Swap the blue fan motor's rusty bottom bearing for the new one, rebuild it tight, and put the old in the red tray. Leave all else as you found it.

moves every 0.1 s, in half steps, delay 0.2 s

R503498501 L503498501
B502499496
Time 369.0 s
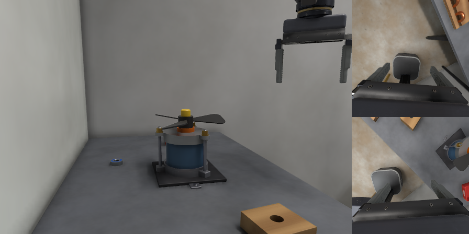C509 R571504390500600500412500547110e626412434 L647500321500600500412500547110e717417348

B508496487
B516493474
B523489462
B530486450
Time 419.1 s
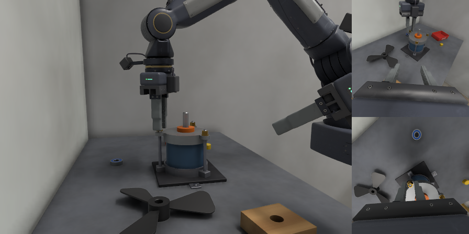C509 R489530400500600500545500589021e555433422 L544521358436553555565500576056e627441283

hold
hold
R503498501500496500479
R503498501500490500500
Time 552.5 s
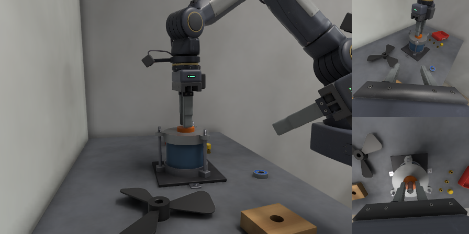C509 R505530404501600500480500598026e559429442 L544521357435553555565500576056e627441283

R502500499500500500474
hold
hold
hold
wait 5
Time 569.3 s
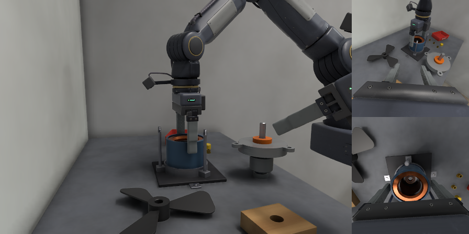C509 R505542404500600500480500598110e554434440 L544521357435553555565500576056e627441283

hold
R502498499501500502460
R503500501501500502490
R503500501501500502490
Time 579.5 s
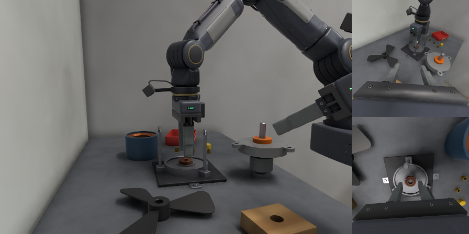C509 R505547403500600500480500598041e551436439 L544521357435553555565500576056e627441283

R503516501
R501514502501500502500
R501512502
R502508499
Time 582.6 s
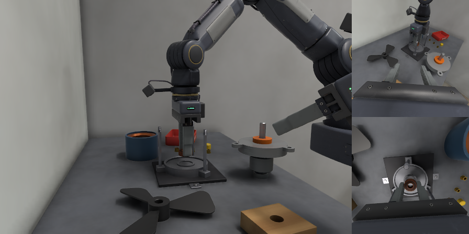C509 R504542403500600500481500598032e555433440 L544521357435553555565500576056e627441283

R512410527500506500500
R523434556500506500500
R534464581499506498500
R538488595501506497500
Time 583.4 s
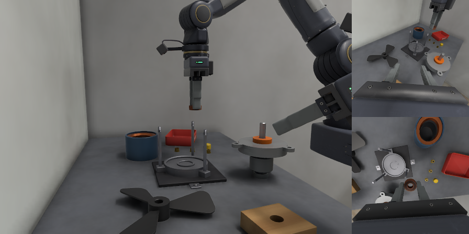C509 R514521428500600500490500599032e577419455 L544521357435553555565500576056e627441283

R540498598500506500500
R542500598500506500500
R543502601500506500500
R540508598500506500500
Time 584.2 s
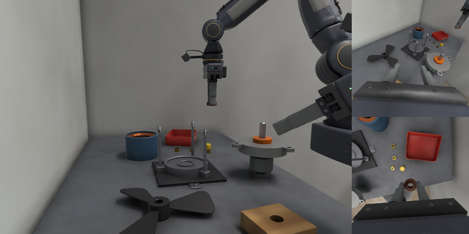C509 R530526470500600500499500600032e588417463 L544521357435553555565500576056e627441283

R503598501503506501500e435542521
R502592499500506500500e437546520
R502568499e451538513
R502542499501502502500
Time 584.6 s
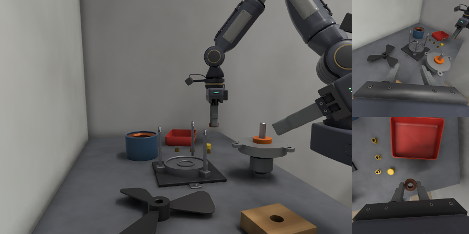C509 R532548473501600500504500600032e574426466 L544521357435553555565500576056e627441283

R502526499
R502516499
R502506499
hold
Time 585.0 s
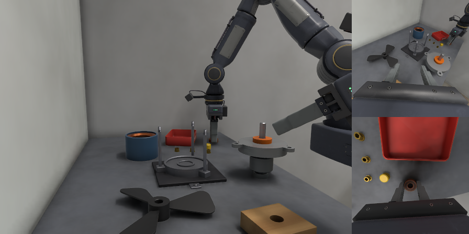C509 R532557473500600500505500600032e568430467 L544521357435553555565500576056e627441283

hold
R502500499500500500516
hold
hold
hold
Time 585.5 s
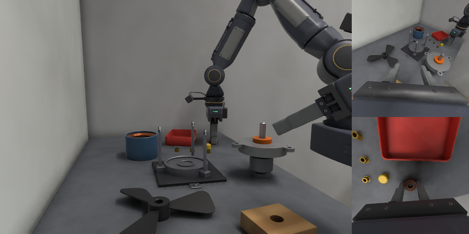C509 R532558473500600500505500600037e568430467 L544521357435553555565500576056e627441283

hold
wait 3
R500470500500500500540
R500442500500498500540
R502418499500496500540
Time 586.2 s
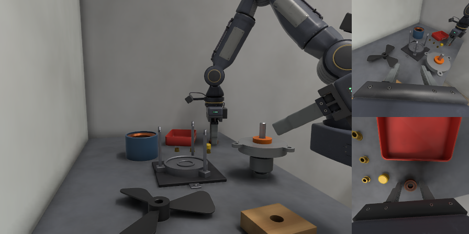C509 R532557473500600500505500600048e570429467 L544521357435553555565500576056e627441283

R496408495500492500540
R469422481500490500540
R442452464500492500537
R424476453500492500500
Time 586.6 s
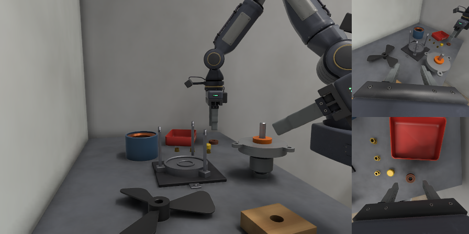C509 R530539472500600500501500600080e580421464 L545521357435553555565500576056e627441283

R415492448500492500500
R413498447500492500500
R415500446500492500500
R417500447500492500500
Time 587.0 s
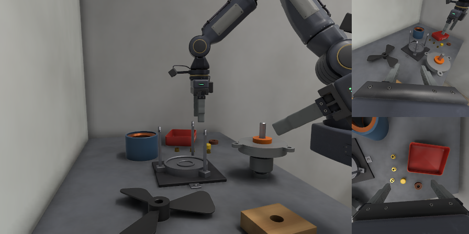C509 R513535462500600500495500600110e570426461 L544521357435553555565500576056e627441283

R415498446499492503500
R413498447499492503500
R413498447500492500500
R421498450500492500500
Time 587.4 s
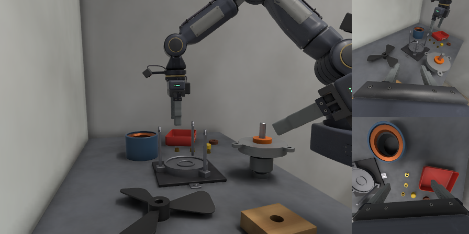C509 R494535450500600500489500599110e557434456 L544521357435553555565500576056e627441283

R427500454501492502500
R446504467
R467508480501496502500
R484514489
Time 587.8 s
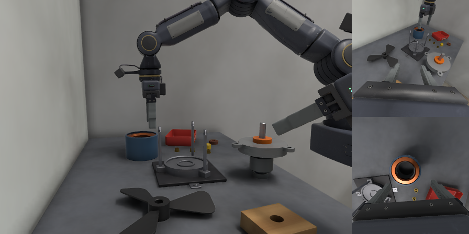C509 R477535439501600500483500599110e546445449 L544521357435553555565500576056e627441283

R496520495498498501500
hold
R503502501
hold
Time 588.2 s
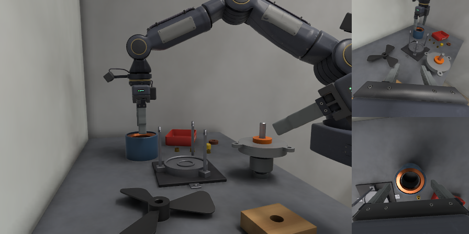C509 R473539437500600500481500598110e544448448 L544521357435553555565500576056e627441283

hold
R500512500
R500526500
R503526501
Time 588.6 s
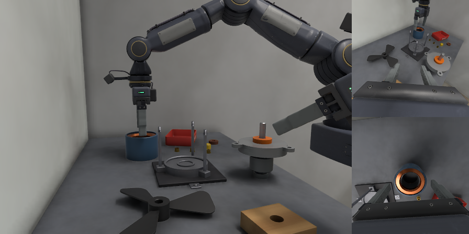C509 R473540437500600500481500598110e544449448 L544521357435553555565500576056e627441283

R504518500
R502514499
R502514499
hold
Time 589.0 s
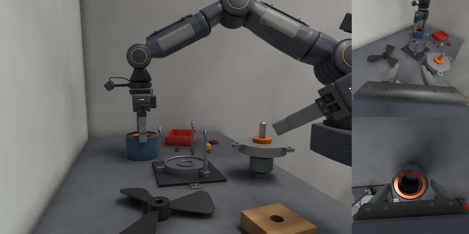C509 R473545437500600500481500598110e542451448 L544521357435553555565500576056e627441283

hold
hold
hold
hold
R502498499
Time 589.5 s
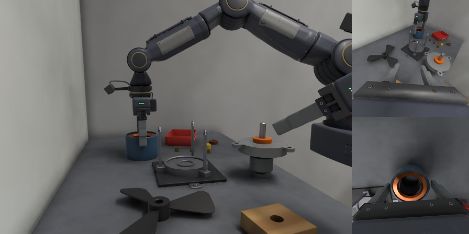C509 R473547437500600500481500598110e542451448 L544521357435553555565500576056e627441283

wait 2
R502498499500500500460
R502498499500500500460
R502498499501500502460
hold
R502498499500500500460
R502498499500500500490
R502498499500500500490
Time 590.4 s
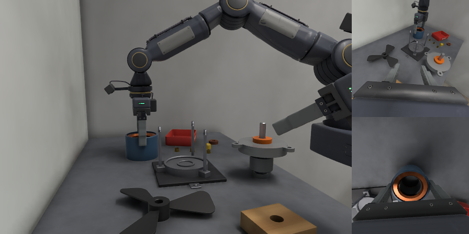C509 R473547437500600500481500598097e542451447 L544521357435553555565500576056e627441283

R502498499500500500490
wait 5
R502470499
R502440499e514478507
R500406500
R500386500
R501384497
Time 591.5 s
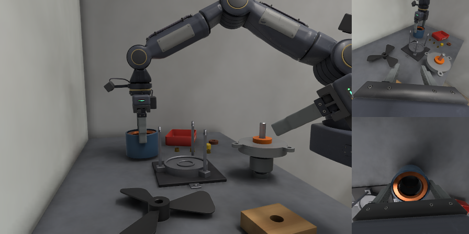C509 R473540437500600500481500598097e545447448 L544521357436553555565500576056e627441283

R504394494
R515406485
R528416470
R547438453
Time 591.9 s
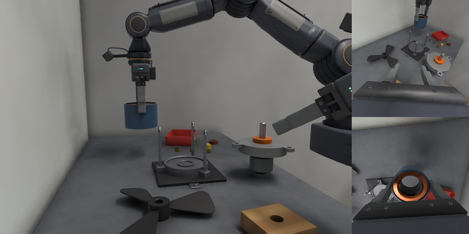C509 R473519437500600500481500598097e550439448 L544521357435553555565500576056e627441283

R559464441
R561482435
R562488433
R565490434
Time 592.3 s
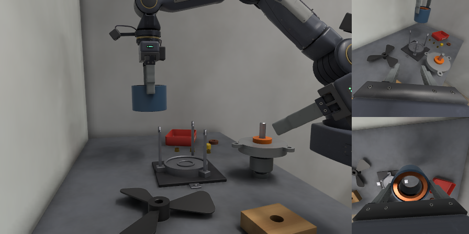C509 R484510426500600500481500598097e558430446 L544521357435553555565500576056e627441283

R565488434
R563490435
R558498439
R544526456
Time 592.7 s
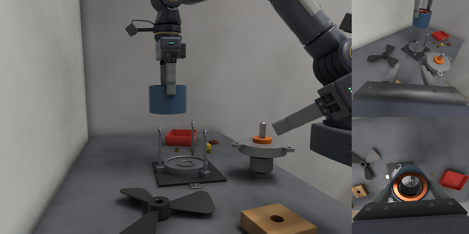C509 R497510412499600500481500598097e565424443 L544521357435553555565500576056e627441283

R524556476
R510576493
R504574498
R503556501
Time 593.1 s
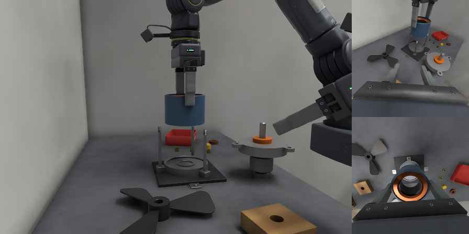C509 R505520403499600500481500598097e563425440 L544521357435553555565500576056e627441283

R503538503
R501524502
R503518501
hold
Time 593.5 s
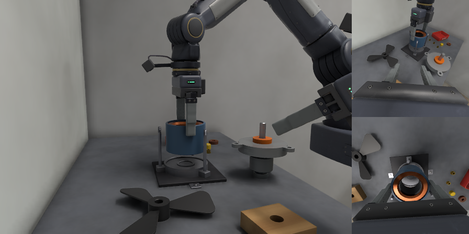C509 R505534404500600500481500598097e558429438 L544521357435553555565500576056e627441283

R504492500
hold
hold
R502490499
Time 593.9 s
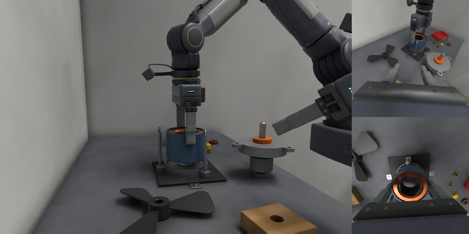C509 R505537404500600500481500598097e557430438 L544521357435553555565500576056e627441283

R502492499
R502496499
R502498499e490510502
R502500499500498500500
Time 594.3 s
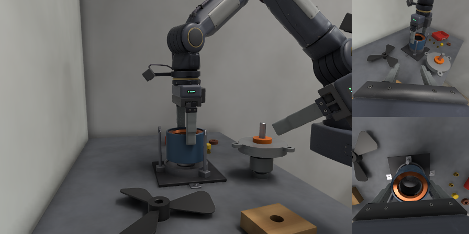C509 R505538403500600500481500598097e557430438 L544521357435553555565500576056e627441283

R503498501
R503498501500500500500
R502498499
R502498499
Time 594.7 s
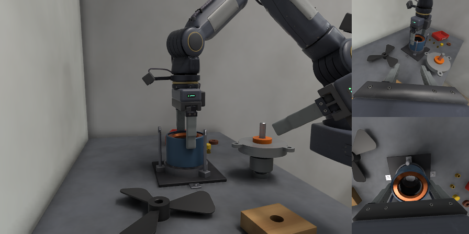C509 R505540404500600500480500598097e556432438 L544521357435553555565500576056e627441283

R502498499
R502500499
R502500499
R502488499
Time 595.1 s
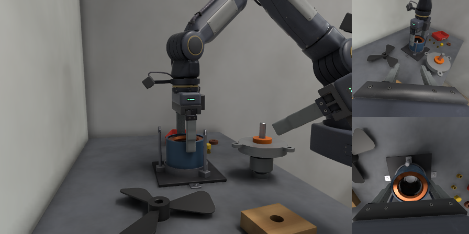C509 R505541403500600500480500598097e555433438 L544521357435553555565500576056e627441283

hold
hold
hold
hold
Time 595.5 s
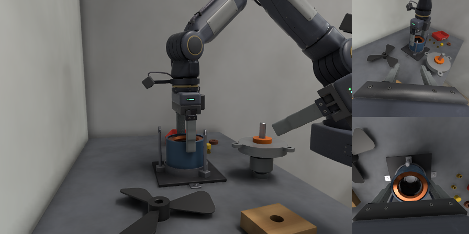C509 R505541403500600500481500598097e555433438 L544521357435553555565500576056e627441283

hold
R502498499500500500512
hold
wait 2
R505502502500500500500
